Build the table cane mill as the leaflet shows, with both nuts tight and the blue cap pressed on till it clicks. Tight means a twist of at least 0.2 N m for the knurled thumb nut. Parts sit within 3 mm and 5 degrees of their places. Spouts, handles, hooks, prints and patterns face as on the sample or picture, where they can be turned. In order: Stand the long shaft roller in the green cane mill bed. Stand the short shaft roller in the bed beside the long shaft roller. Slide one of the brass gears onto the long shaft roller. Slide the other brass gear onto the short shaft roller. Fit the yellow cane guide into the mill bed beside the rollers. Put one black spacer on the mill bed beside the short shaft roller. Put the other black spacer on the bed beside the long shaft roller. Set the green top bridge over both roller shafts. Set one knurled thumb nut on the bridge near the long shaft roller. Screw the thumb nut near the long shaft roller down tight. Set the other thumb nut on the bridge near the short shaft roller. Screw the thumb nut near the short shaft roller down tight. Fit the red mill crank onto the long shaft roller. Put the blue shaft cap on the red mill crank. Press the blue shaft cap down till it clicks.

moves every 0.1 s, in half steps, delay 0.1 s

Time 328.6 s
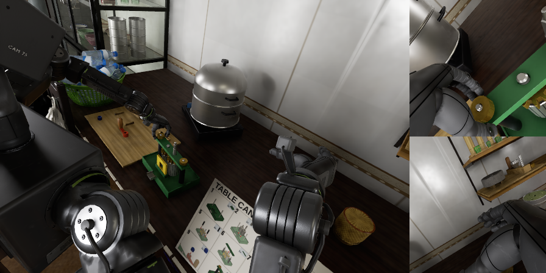C536 R557564333498533594599490505081t513490603i518589604m503590605r489590602l476588586e520613246 L472650444500600500422500437041t513487605i520434606m505433606r492467555l482467550e383577429

L498498498500454500500
L498500500502454500500
L498500498500454500500e530500498
L498500498500454500500
L498498498500454500500
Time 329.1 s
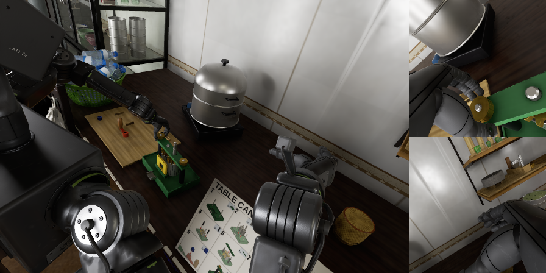C536 R557564333498533594599490505081t513490603i518589604m503590605r489590602l476588586e520613246 L472650444500600500449500414041t513487605i520434606m505433606r492467555l482467550e389577429

L498498498500454500500e538494496
L498498500500458500500
L498498500502464500500
L498500498502474500500
L498500498500484500500
